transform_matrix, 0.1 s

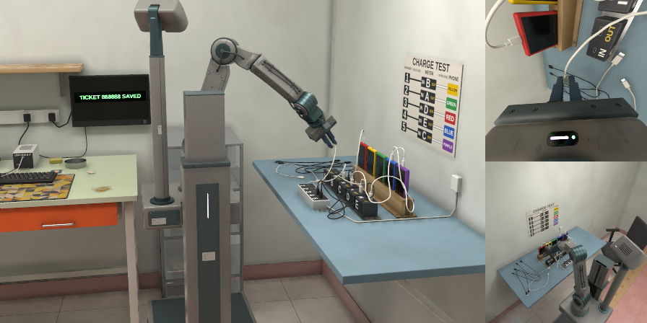R -9 -512 152, 29 -58 -76, -14 76 -63, 11. Base. Camera -2159 248 670, 95 -18 -25, -19 -98 0
matrix: -0.946 -0.139 0.293 -0.009 -0.291 0.761 -0.580 -0.512 -0.142 -0.634 -0.760 0.152; gripper: 0.011
base: 0.000 0.000 0.000

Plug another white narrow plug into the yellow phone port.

matrix: -0.903 -0.355 0.241 -0.036 -0.425 0.662 -0.618 -0.514 0.060 -0.661 -0.748 0.173; gripper: 0.000
